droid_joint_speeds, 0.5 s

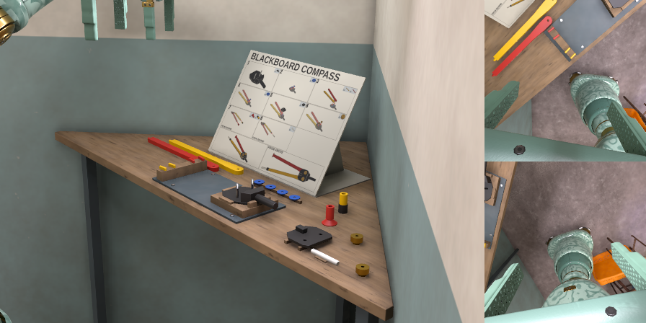R joints 140 17 -105 76 -94 124 -161, 471 -85 444, 0 0 -100, -10 -100 0, 110. L joints 140 58 -111 98 159 -127 78, 448 339 369, 1 0 -100, -10 -100 0, 110. Torso joints 327. Base. Camera 920 -1323 662, -15 93 -34, 99 17 0

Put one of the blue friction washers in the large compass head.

[0.00, 0.00, 0.00, 0.00, 0.00, 0.00, 0.00, 0.00, 0.00, 0.00, 0.00, 0.00, 0.00, 0.00, 0.00, 0.00, 0.000, 0.057, -0.052, 0.063]
